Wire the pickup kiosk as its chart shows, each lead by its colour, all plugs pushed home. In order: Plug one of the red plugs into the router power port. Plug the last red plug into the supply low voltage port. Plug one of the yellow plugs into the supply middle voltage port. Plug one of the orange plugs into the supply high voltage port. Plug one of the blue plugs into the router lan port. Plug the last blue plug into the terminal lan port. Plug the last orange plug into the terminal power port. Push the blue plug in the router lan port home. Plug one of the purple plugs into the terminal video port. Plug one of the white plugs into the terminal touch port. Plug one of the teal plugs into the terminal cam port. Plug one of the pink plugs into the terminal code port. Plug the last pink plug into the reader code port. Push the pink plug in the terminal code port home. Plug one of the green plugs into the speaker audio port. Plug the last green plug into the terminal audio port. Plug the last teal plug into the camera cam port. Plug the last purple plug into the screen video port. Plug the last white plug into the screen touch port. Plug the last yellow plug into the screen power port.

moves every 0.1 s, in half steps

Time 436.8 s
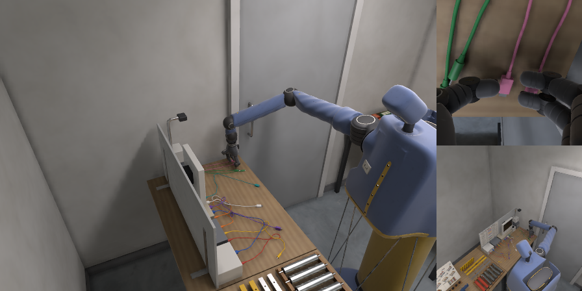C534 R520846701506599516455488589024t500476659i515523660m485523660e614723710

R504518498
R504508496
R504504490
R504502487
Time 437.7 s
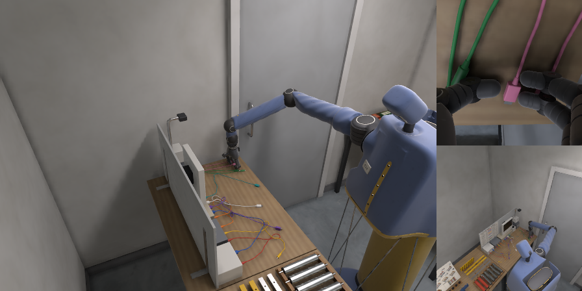C534 R520849699506599516455488589023t500477658i515523660m485523660e614724709

Rt500502501i500496500m500496500
Rt500503501i500495500m500495500
R501496499t500503501i500495500m500495500
Rt500503500i500495500m500495500
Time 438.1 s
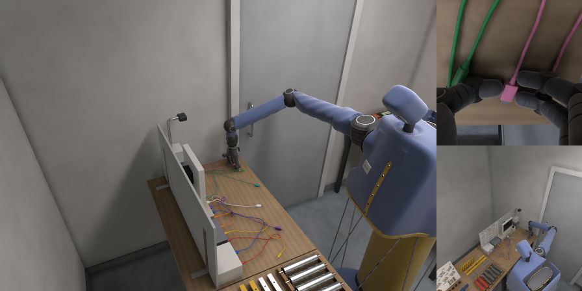C534 R520849699506599516455488589015t500480658i515518660m485518660e614724709

Rt500503500i500495500m500495500
Rt500503500i500495500m500495500
Rt500498500i500495500m500500499
Rt500503498i500497498m500496498
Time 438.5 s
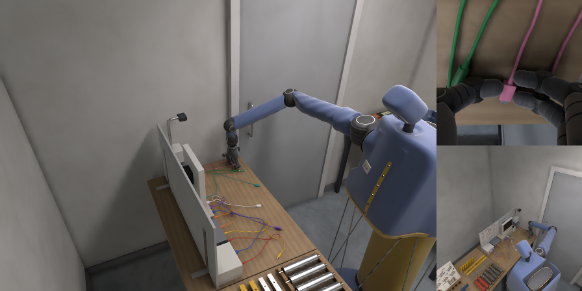C534 R520849699506599516455488589012t500480659i515514661m485516660e614724709

Rt500510494i500492495m500491495
R503498497t500516491i500488493m500486493
R503500497t500517490i500488493m500485493
Rt500517490i500488494
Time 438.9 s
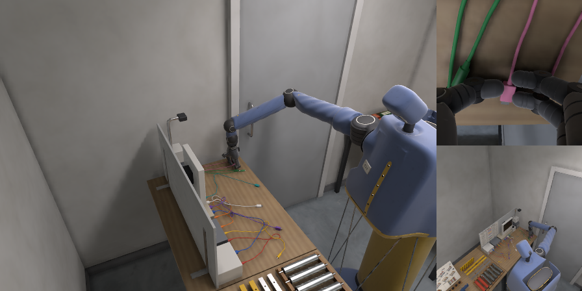C534 R520849699506599516455488589009t500482658i515512659m485515660e614724709

Rt500517490m500485493
R503500500t500518490
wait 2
R503486497500494500500
R501468496500484500500
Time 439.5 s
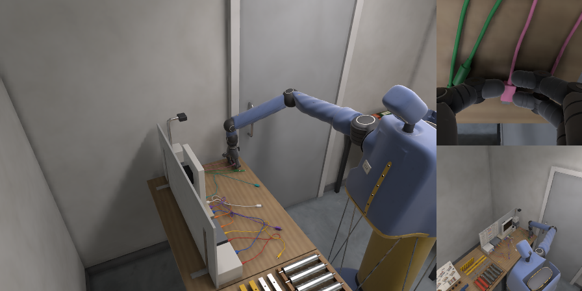C534 R520848699506599516453488587008t500483659i515512659m485515660e614724709

R500444492500470500500t500518489i500487493m500483492
R499428486500458500500
R498426479500450500500e512476508
R492432471500448500500
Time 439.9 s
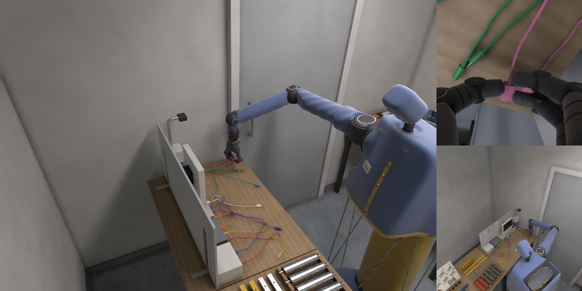C534 R519834695500599517427488568008t500483659i515511659m485515661e618720712

R487444464500446500500
R486454460501444499500
R484460455501444499500
R482466451500444500500
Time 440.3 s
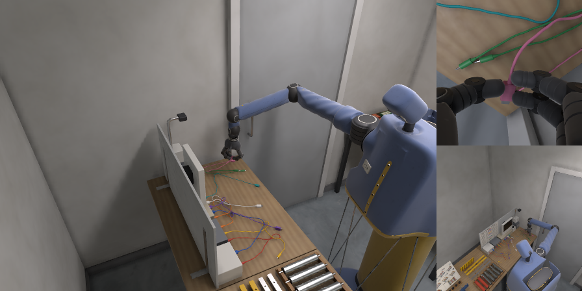C534 R516826688494598516408488537008t500483659i515511659m485515661e619717712

R484472450500442500500
R484476450499442499500
R484478450499442499500e488494495
R482480451500442500500e488492495
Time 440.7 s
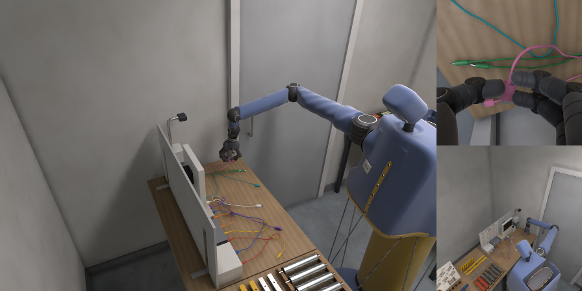C534 R511821676488599512401489490007t500483659i515511659m485515661e617716712

R482482451500442500500e487494493
R482484451500440500500
R481486450500440500500
R482490448500440500500
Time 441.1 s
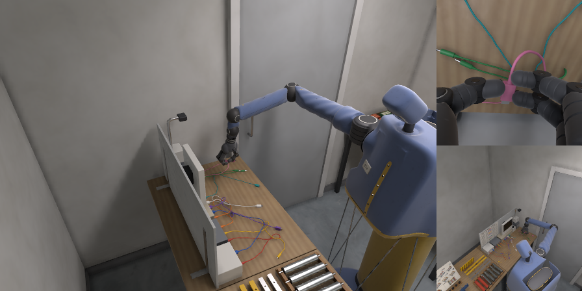C534 R506818666484599506415490448007t500483659i515511660m485515661e615715710

R481492450500442500500
R482496451500442500500
R481502450499440499500
R482506448499440499500e472502483
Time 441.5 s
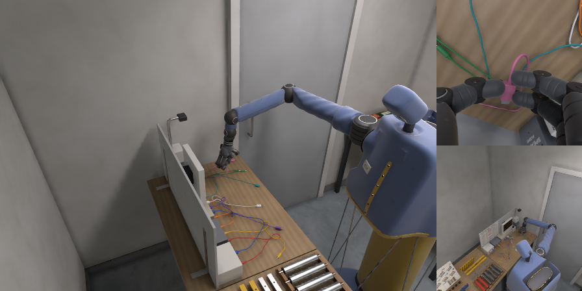C534 R501819655484599499446490416008t500483659i515511660m485515661e610715707

R481508450499442501500e470500483
R481510450499442501500e467502480
R479512448500442500500e464506475
R479514448500444500500e461506472
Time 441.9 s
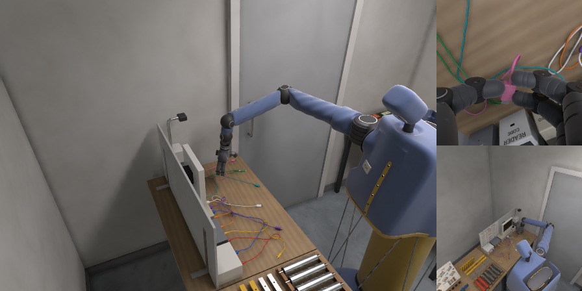C534 R497822644487599492486490401008t500483659i515511660m485515661e603715703

R479516446499444501500e456506471
R475516444500444503500e455504466
R472520445501446501500
R468524446500448500500
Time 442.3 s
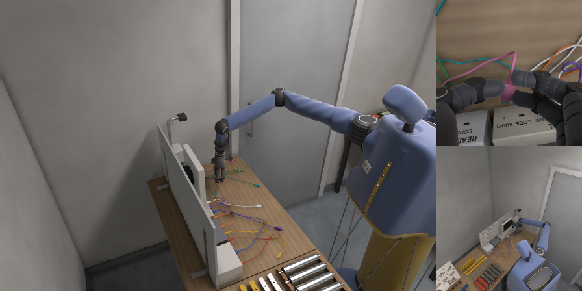C534 R491827632491599487527490404008t500483659i515511660m485515661e593716696

R460528446500450500500
R453536451501454501500
R447542457500468503500
R446544464499484501500
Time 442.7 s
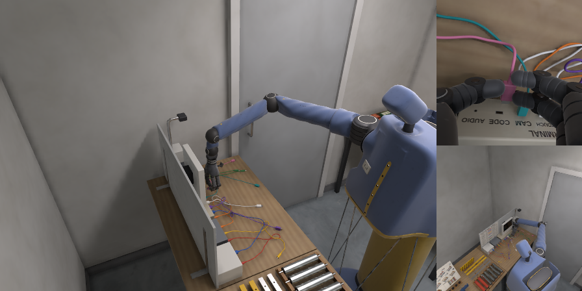C534 R480836623495599485553490416008t500483659i515511660m485515661e580719684

R455534475
R471520484e466510463
R490506493
R500496497
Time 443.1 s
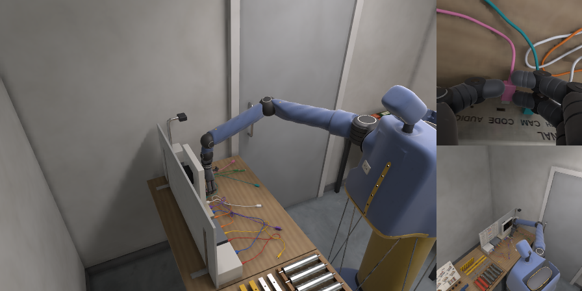C534 R474841620495599485554490416008t500483659i515511660m485515661e573721676

hold
hold
hold
hold
hold
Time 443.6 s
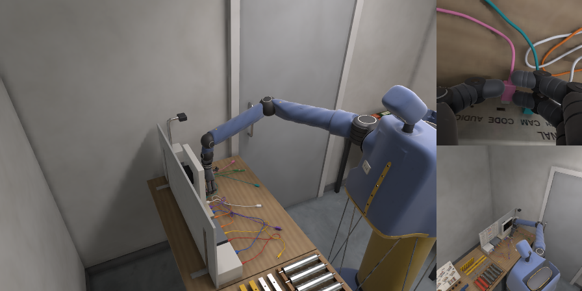C534 R474841620495599485554490416008t500483660i515511660m485515661e574721676

R503496497
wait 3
R499498499
R494498497499500499500
R491498498496502496500
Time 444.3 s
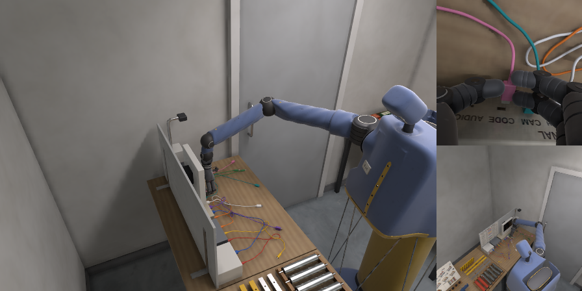C534 R474841620495599485554490416008t500483660i515511660m485515661e573721676

R490498496494502497500
R490498496494500497500
R491498498
R491498495
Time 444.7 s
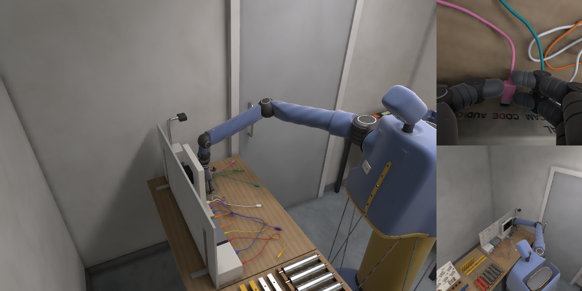C534 R471841619498598481553485416008t500482660i515511660m485515661e571722673

R493498496
R491496495
R488496492
R485494489
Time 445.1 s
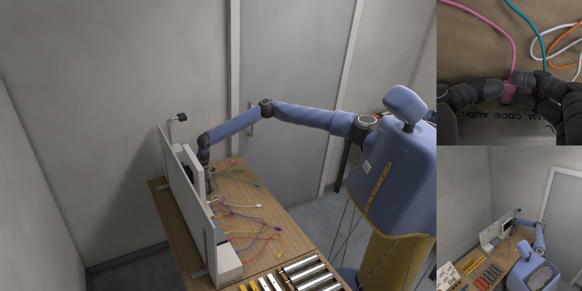C534 R470842619498598481553485416008t500483660i515511660m485515661e570722672

R481494488
R480494487
R478496485
R503498497
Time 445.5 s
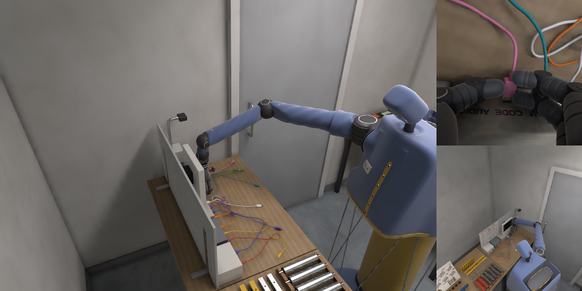C534 R469841619498598481552485416009t500483659i515513661m485516661e569722670

hold
hold
hold
R500492494
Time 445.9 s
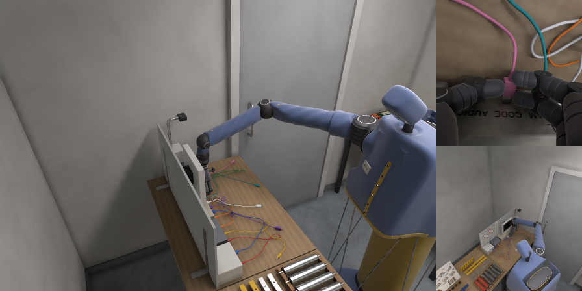C534 R469842619498598481553485416008t500483660i515512660m485515662e570722672

hold
R504494496497502503500
R508494497493506507500
R508492500490506507500t500517489i500487493
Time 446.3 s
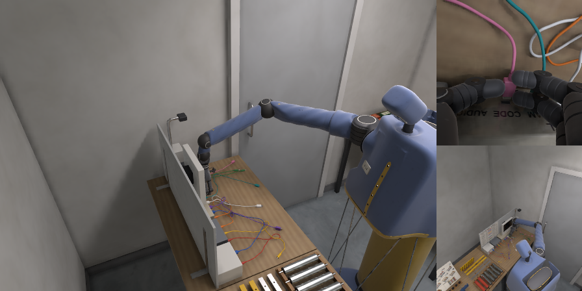C534 R470842618495598479551484416008t500483660i515512660m485515662e572723675

R506490503t500515491i500489494m500485492
R503492500t500514492i500490495m500486493
R499494499
R497496497t500514491m500486492
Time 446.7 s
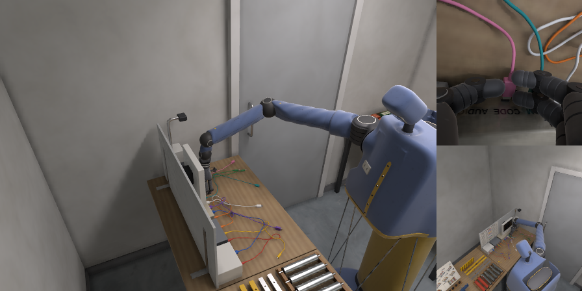C534 R470841618493597476551483415008t500483660i515512660m485515662e574723677

R496496496
R494496495t500515491i500489494
R491494495t500516489i500488493m500484491
R488494492t500518488i500486492m500483490
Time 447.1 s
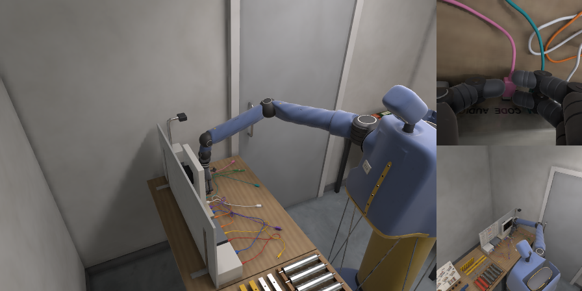C534 R469841619493597476550483415008t500483660i515512660m485515662e573723676

R486494492m500482489
R501496499i500485492
hold
hold
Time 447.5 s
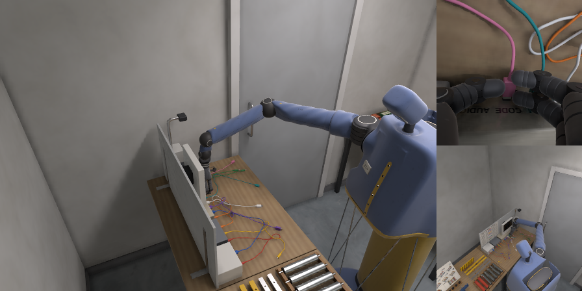C534 R469840619493597476550483415008t500483660i515512660m485515662e574724676

hold
hold
hold
hold
R503500497497502503500
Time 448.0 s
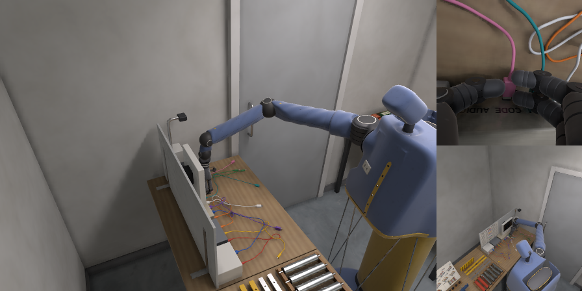C534 R469840619493597476550483415008t500483660i515512660m485515662e574723676

R506502497495504506500
R504502498494504503500
R500498497
R495494493t500515490i500488493m500485491
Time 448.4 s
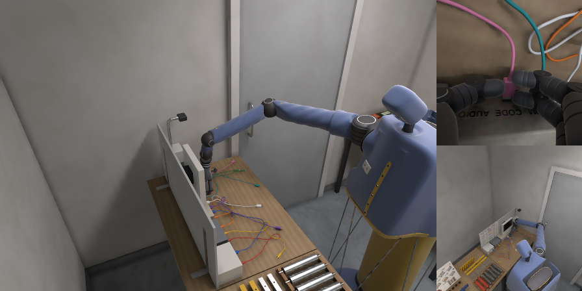C534 R470841619491596473549481415008t500483660i515512660m485515662e576725679

R491494492
R488494492t500517489i500487492m500483490
R486494492t500518487i500486491m500482489
R484494491500500503500t500518488
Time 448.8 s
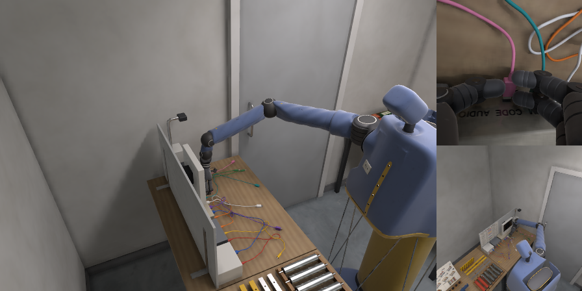C534 R469841619491596473549481415008t500483660i515512660m485516662e575725678

R480494490i500485492
R501496499500500500500i500485492
hold
hold
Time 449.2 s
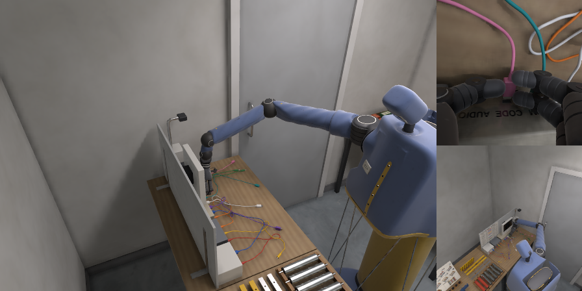C534 R470842619491596474549481415008t500483659i515512660m485516662e576725678

hold
hold
hold
R501494496499500504500
R506494497496504507500
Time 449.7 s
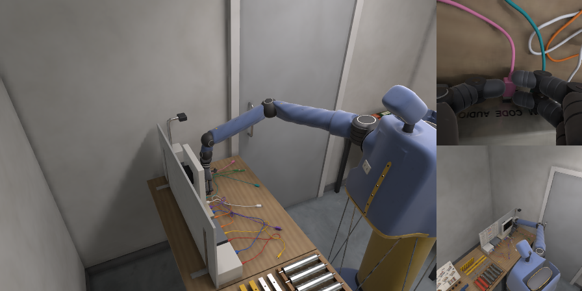C534 R470841619490596473548481415008t500483660i515512660m485515662e577725679

R507492498495504509500
R506492500m500482490
Rt500514491i500489494m500485492
R500494497
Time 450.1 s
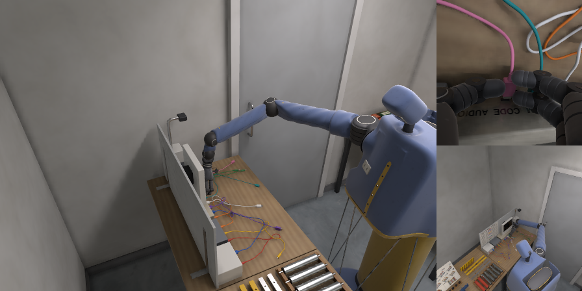C534 R470841618486595471548481414008t500483660i515512660m485515663e580726683

R497496497
R496496496
R494496495t500515491i500488494m500484491
R490494493t500517489i500487493m500482490
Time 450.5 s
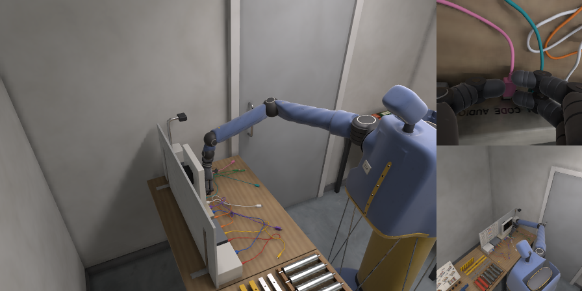C534 R470841618486595471548481414008t500483660i515512660m485516663e579726682

R487494493t500518488i500485492m500481489
R484494491
R483494489
R501496499
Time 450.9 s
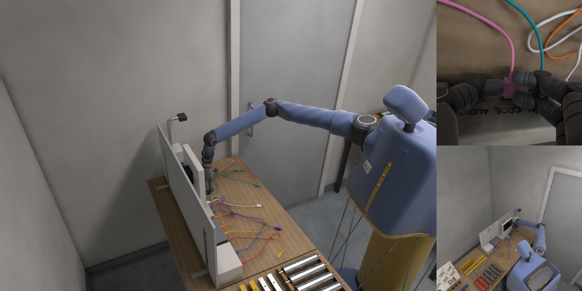C534 R470841618487595471548481414008t500484660i515512660m485516663e579726681

hold
hold
hold
hold
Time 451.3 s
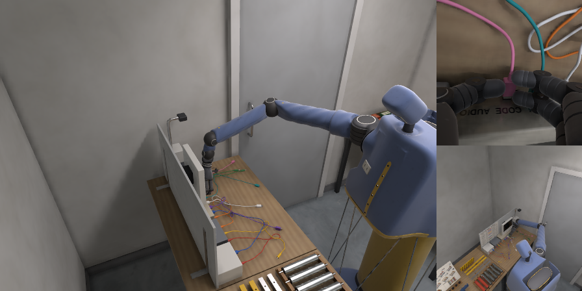C534 R469841619486595471548481414008t500483660i515512661m485515663e579726682

hold
hold
R504498496497500497500
R504500496497502497500
R501500496
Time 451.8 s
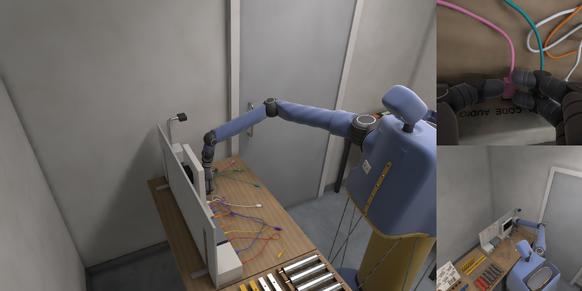C534 R470841618487595470547480414008t500483660i515512661m485515663e579726682

R497498494
R493498493
R490498491
R485498489
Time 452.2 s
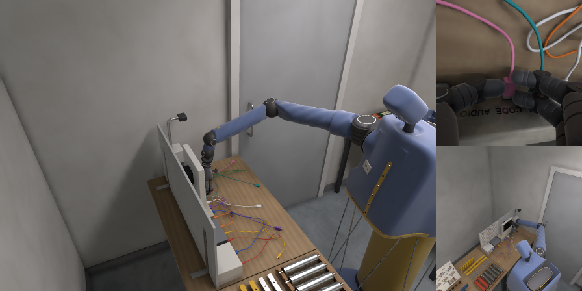C534 R469841619487595470546480414008t500484659i515512661m485516663e579726682

R481498488
R478498485
R484500488
R501496499
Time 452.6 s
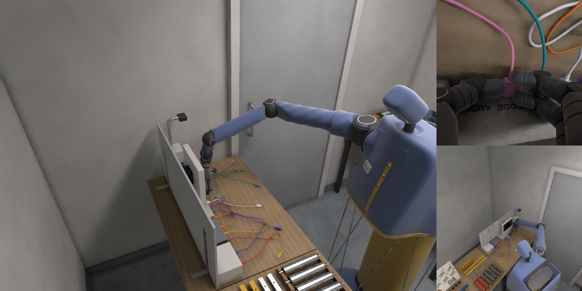C534 R468840618487594470547479414008t500483660i515512661m485516663e578727680

R503498497
hold
hold
hold
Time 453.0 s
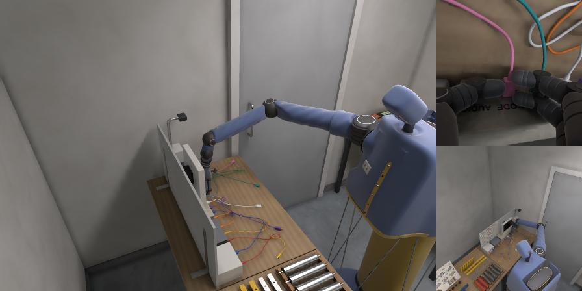C534 R468840618486594470547480414008t500483659i515512661m485516663e578727681

hold
R503500494t500516490i500487493m500484491
Rt500507496i500495497m500493496
R504500496t500499500i500501500m500501500
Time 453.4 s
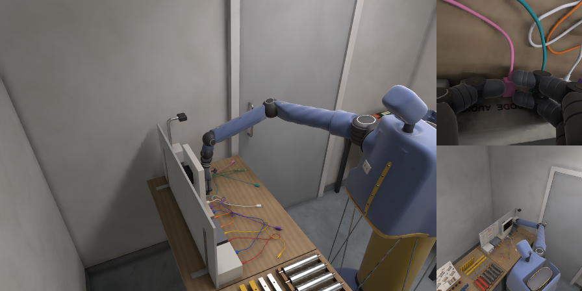C534 R468841618486594470546480414008t500483659i515512661m485516662e578727681

Rt500498500i500502500m500502500
Rt500497500i500504500m500504500
Rt500495500i500505500m500505500
Rt500492500i500512500m500510500
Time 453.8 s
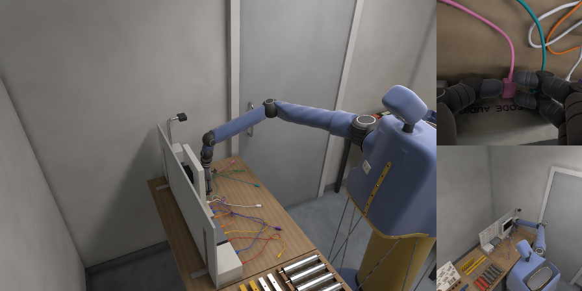C534 R468841618487595470547479414016t500479659i515516660m485519662e578727681

Rt500495500i500509500m500508499
Rt500498499i500505499m500506498
Rm500502498
Rm500498500
Rt500501500m500497500
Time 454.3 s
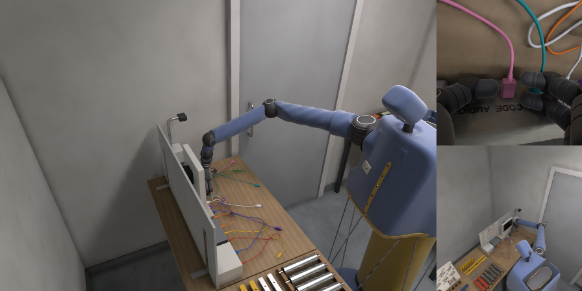C534 R468841618487595470547480414026t500475658i515523660m485525660e578727681

hold
Ri500500501
hold
R503496500
hold
R504496498
R504496498
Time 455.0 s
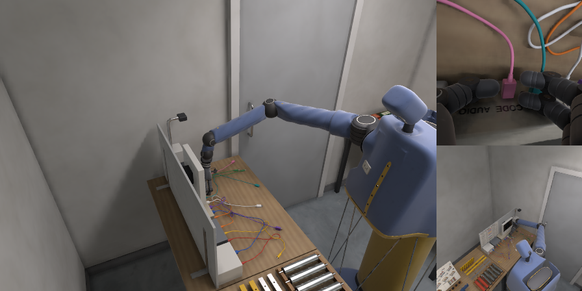C534 R468841618487595470546480414024t500476659i515523660m485523660e578727681

hold
R507486501t500499500i500501500m500501500
R516470506
R536460523500502500500
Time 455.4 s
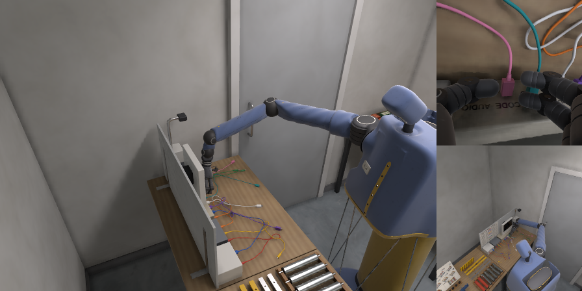C534 R470837619486595470546480414026t500475659i515523661m485524660e580726683

R567460543500508500500
R582468556500520500500
R579478559501534499500
R563486555503546497500
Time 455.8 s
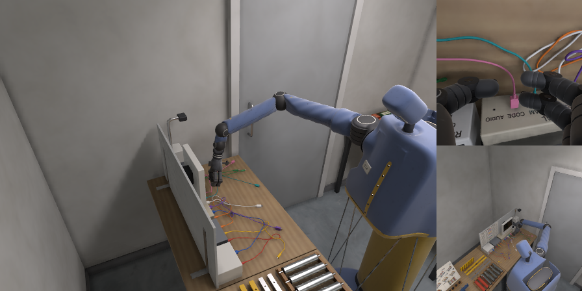C534 R486832631481595475529481406026t500475659i515524661m485524660e596723697

R550492555503554494500e551490539
R542496555503556494500e542490531
R535494557504556496500e539502525
R531496558504558496500e529502519
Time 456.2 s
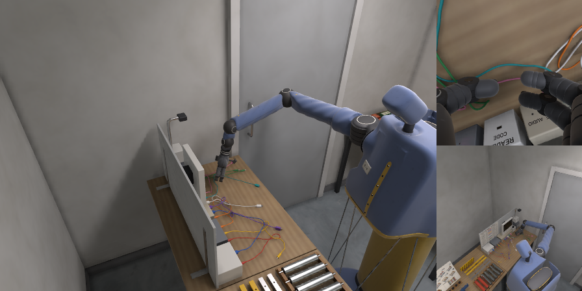C534 R494831644476596486487483402026t500475659i515524661m485524660e607722705

R526498557503558494500
R523498554503558494500
R522498553503560494500
R523498551503560494500
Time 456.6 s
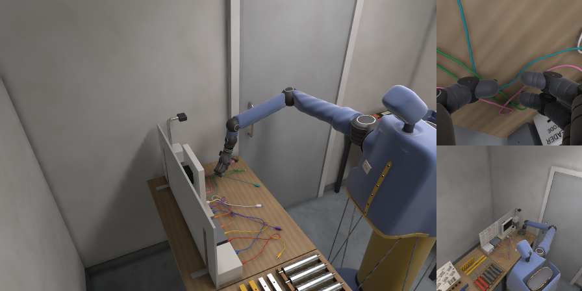C534 R499831656476597498446485417026t500475659i515524661m485524660e612721708

R523498551501560493500
R521498552501560493500
R521498552500560494500
R521496552500560494500e500498500
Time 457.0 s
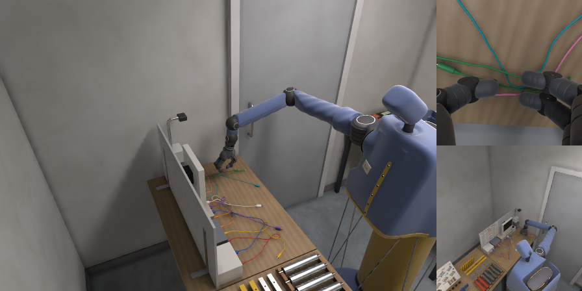C534 R503832668482598507415488449026t500475659i515524661m485524660e613722709

R523496554500560494500e494494497
R521496554500560494500e499500499
R522498556500560494500e499506499
R525498558497558494500e500504500
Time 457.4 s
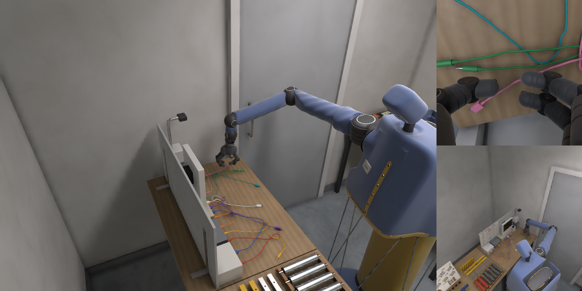C534 R508832680490599512401491492026t500475659i515524661m485524660e614721710

R524498560497558494500e506502503
R524496563497556497500
R527498565497556497500
R527498568497552497500
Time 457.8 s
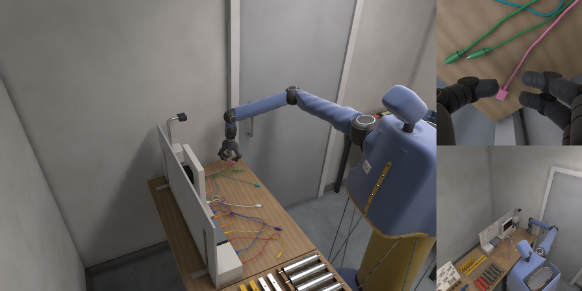C534 R513832695497599511406494534026t500475659i515524661m485524660e617721711

R527498565497546497500
R524498557497536497500
R517496540499524499500
R509496522500512500500
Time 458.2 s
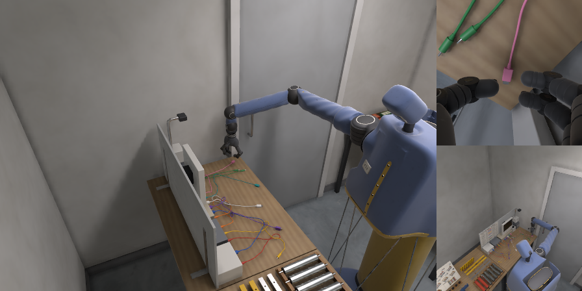C534 R517833706501600509416496555026t500475659i515524661m485524660e620721713

hold
hold
hold
hold
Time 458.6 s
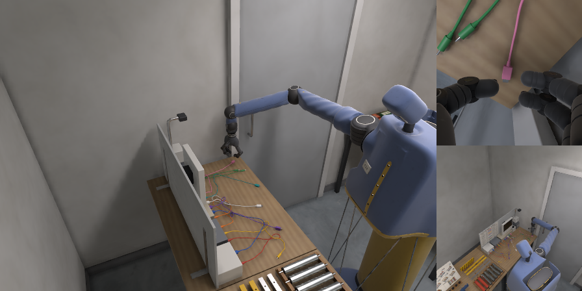C534 R517833706501600509417496555026t500475659i515524661m485524660e621721713

R503506500
R503518500
R501536499503502500500
R501550499
